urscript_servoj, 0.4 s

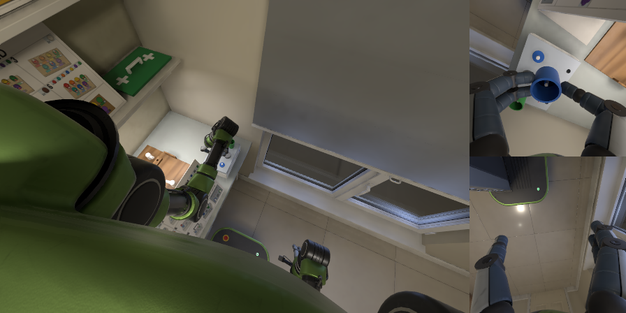R joints -1 -38 112 0 -108 1, 153 -220 118, 11 0 -99, 99 0 11, 126, tips 0 -75 146, 12 74 147, -12 74 147. L joints 4 6 89 -38 -107 -79, 468 314 195, -2 -2 -100, -41 91 -1, 34, tips 0 25 129, 12 -25 130, -12 -26 131. Torso joints 833. Base. Head 25 62. Camera 91 27 1040, 42 20 -88, 42 -91 0
servoj([-0.0149, -0.6639, 1.9615, 0.0053, -1.8878, 0.0113]) # right
rq_move(0) # right
set_thumb([0.000, -0.075, 0.146]) # right
set_index([0.012, 0.074, 0.147]) # right
set_middle([-0.012, 0.074, 0.147]) # right
servoj([0.0776, 0.1071, 1.5527, -0.6692, -1.8757, -1.3737]) # left
rq_move(187) # left
set_thumb([0.000, 0.025, 0.129]) # left
set_index([0.012, -0.025, 0.130]) # left
set_middle([-0.012, -0.026, 0.131]) # left
set_torso([0.833])
set_base([0.000, 0.000, 0.0000])
set_head([0.4357, 1.0816])

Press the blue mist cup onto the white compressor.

servoj([-0.0136, -0.6638, 1.9613, 0.0052, -1.8875, 0.0098]) # right
servoj([-0.0020, 0.0977, 1.4251, -0.6470, -1.7806, -1.2309]) # left
rq_move(217) # left
set_thumb([0.000, 0.021, 0.128]) # left
set_index([0.012, -0.023, 0.130]) # left
set_middle([-0.012, -0.023, 0.130]) # left
set_head([0.4370, 1.0817])
